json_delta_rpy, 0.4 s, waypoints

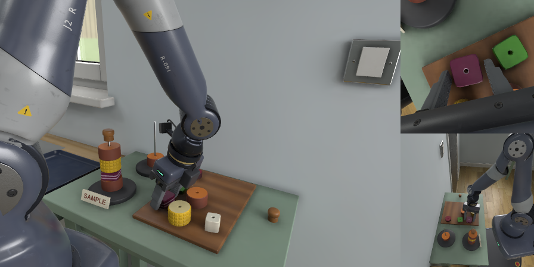R 332 -105 28, 13 35 -93, 94 -34 1, 52. Camera -116 -294 347, 92 24 -32, 26 -96 5

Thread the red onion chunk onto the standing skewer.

{"arm": {"position": {"x": -0.2, "y": 0.6, "z": -3.2}, "grip": 0.34}}
